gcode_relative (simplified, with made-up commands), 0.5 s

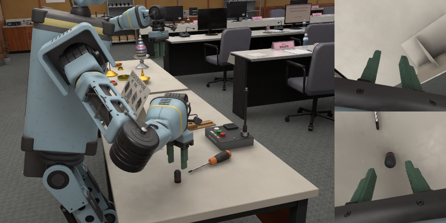R 303 -276 76, -1 0 -100, 47 -89 0, 52. L 422 402 331, 1 0 -100, -76 -65 -1, 34. Base. Camera 28 -1245 608, 23 92 -33, 96 -26 -4

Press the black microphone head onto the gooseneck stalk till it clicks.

T1 G91 G1 X-0.4 Y-0.7 Z-39.6 A0.0 B0.1 C0.5 S47.5
